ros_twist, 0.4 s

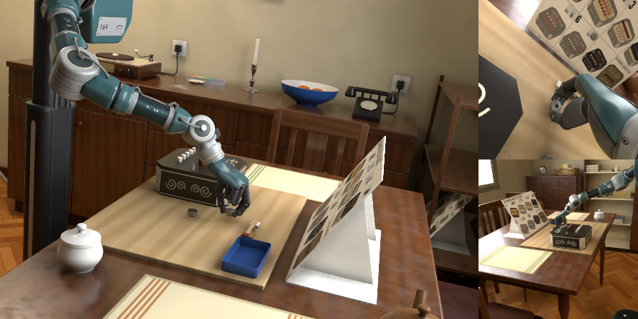R 638 -153 801, 0 0 -100, 98 18 0, 17, tips 14 31 124, 24 62 125, 6 62 125, -10 43 56, -22 42 51. Base. Camera 1134 -1366 1321, -36 89 -28, 90 41 13

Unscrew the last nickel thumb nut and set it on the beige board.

twist: {linear: {x: 0.000, y: -0.001, z: -0.021}, angular: {x: 0.00, y: 0.00, z: 0.00}}
gripper: {position: 0.020}
thumb: {thumb_x: -0.006, thumb_y: -0.046, thumb_z: 0.013}
index: {index_x: 0.005, index_y: 0.028, index_z: 0.007}
middle: {middle_x: 0.000, middle_y: 0.023, middle_z: 0.007}
ring: {ring_x: 0.000, ring_y: 0.000, ring_z: 0.000}
little: {little_x: 0.000, little_y: 0.000, little_z: 0.000}
cmd_vel: {linear: {x: 0.000, y: 0.000}, angular: {z: 0.000}}
